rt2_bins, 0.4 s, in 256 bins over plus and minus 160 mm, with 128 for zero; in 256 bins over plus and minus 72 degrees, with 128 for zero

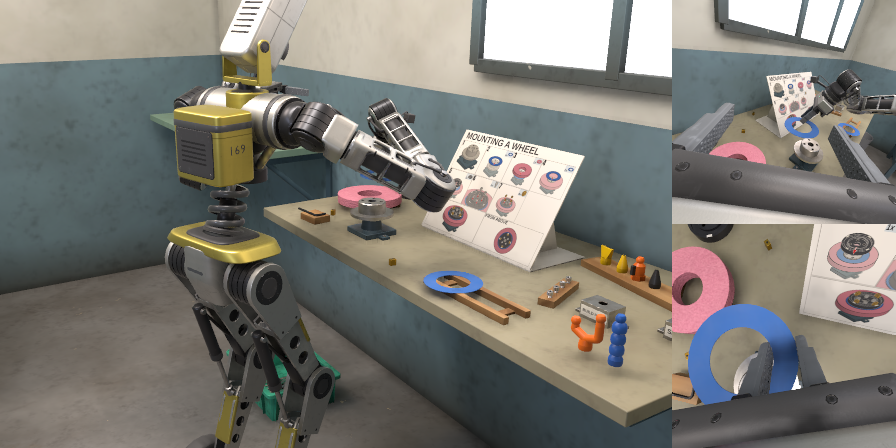R 426 -173 164, 49 8 -86, 16 -99 0, 28. L 397 196 348, 38 -92 -7, -93 -38 -4, 110. Base. Camera -1077 -1321 619, 70 65 -30, 68 -74 0

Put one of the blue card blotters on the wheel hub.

0 128 128 128 128 128 128 197 128 128 128 128 128 128 0 126 128 109
